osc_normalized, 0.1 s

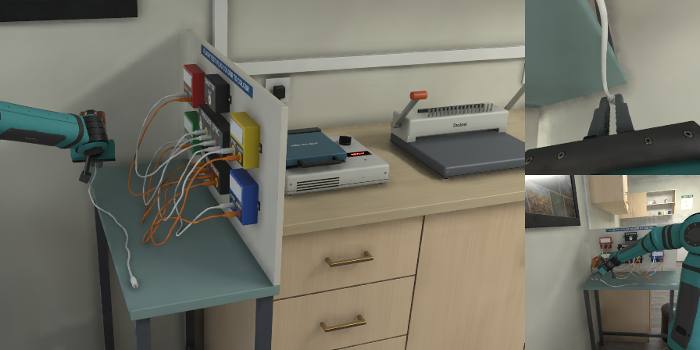R 621 206 64, 49 59 -64, -77 64 0, 10. Base. Camera -421 -1255 797, 71 58 -40, 65 -76 3

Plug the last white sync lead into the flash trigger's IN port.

[-0.020, -0.021, 0.060, -0.001, 0.004, -0.056, 1.00, 0.000, 0.000, 0.000]
